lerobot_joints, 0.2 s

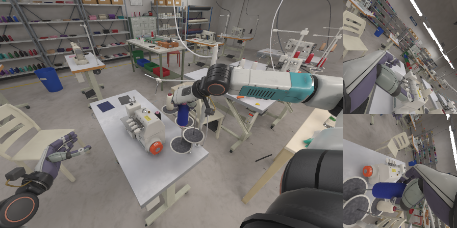R joints -42 84 38 128 59 -48 -7, 443 -378 1130, 32 -36 -88, 76 65 1, 36, tips 15 18 122, 22 68 123, 4 70 123, -12 62 120, -28 64 108. L joints 11 16 -17 106 52 -30 59, 554 22 1094, 27 -96 -9, -96 -27 4, 93, tips 15 10 122, 21 -103 119, 4 -105 123, -13 -106 119, -28 -101 98. Torso joints 546. Camera 99 -53 1468, 62 -48 -62, -61 -79 0
{"right_j1.pos": -41.7, "right_j2.pos": 84.3, "right_j3.pos": 37.5, "right_j4.pos": 127.7, "right_j5.pos": 58.8, "right_j6.pos": -48.4, "right_j7.pos": -6.6, "right_grip.pos": 39, "right_thumb_x.pos": 14.7, "right_thumb_y.pos": 17.9, "right_thumb_z.pos": 121.9, "right_index_x.pos": 21.7, "right_index_y.pos": 68.2, "right_index_z.pos": 123.0, "right_middle_x.pos": 3.9, "right_middle_y.pos": 70.0, "right_middle_z.pos": 123.4, "right_ring_x.pos": -12.4, "right_ring_y.pos": 61.8, "right_ring_z.pos": 119.7, "right_little_x.pos": -28.0, "right_little_y.pos": 64.0, "right_little_z.pos": 107.6, "left_j1.pos": 10.8, "left_j2.pos": 16.3, "left_j3.pos": -17.3, "left_j4.pos": 105.7, "left_j5.pos": 51.7, "left_j6.pos": -29.6, "left_j7.pos": 58.6, "left_grip.pos": 100, "left_thumb_x.pos": 15.0, "left_thumb_y.pos": 9.7, "left_thumb_z.pos": 122.0, "left_index_x.pos": 21.3, "left_index_y.pos": -103.4, "left_index_z.pos": 119.1, "left_middle_x.pos": 4.0, "left_middle_y.pos": -104.9, "left_middle_z.pos": 122.9, "left_ring_x.pos": -12.6, "left_ring_y.pos": -105.6, "left_ring_z.pos": 119.4, "left_little_x.pos": -28.4, "left_little_y.pos": -101.5, "left_little_z.pos": 98.4, "t1.pos": 546.2}

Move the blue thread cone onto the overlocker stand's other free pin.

{"right_j1.pos": -42.7, "right_j2.pos": 84.8, "right_j3.pos": 34.9, "right_j4.pos": 127.2, "right_j5.pos": 55.5, "right_j6.pos": -45.5, "right_j7.pos": -4.5, "right_grip.pos": 23, "right_thumb_x.pos": 16.3, "right_thumb_y.pos": 39.9, "right_thumb_z.pos": 116.7, "right_index_x.pos": 20.2, "right_index_y.pos": 55.0, "right_index_z.pos": 120.0, "right_middle_x.pos": 4.3, "right_middle_y.pos": 61.5, "right_middle_z.pos": 120.6, "right_ring_x.pos": -12.4, "right_ring_y.pos": 62.2, "right_ring_z.pos": 119.7, "right_little_x.pos": -28.0, "right_little_y.pos": 64.0, "right_little_z.pos": 107.6, "left_j1.pos": 10.8, "left_j2.pos": 16.3, "left_j3.pos": -17.3, "left_j4.pos": 105.7, "left_j5.pos": 51.7, "left_j6.pos": -29.6, "left_j7.pos": 58.6, "left_grip.pos": 100, "left_thumb_x.pos": 15.0, "left_thumb_y.pos": 9.7, "left_thumb_z.pos": 122.0, "left_index_x.pos": 21.3, "left_index_y.pos": -103.4, "left_index_z.pos": 119.1, "left_middle_x.pos": 4.0, "left_middle_y.pos": -104.9, "left_middle_z.pos": 122.9, "left_ring_x.pos": -12.6, "left_ring_y.pos": -105.6, "left_ring_z.pos": 119.4, "left_little_x.pos": -28.4, "left_little_y.pos": -101.5, "left_little_z.pos": 98.4, "t1.pos": 546.2}
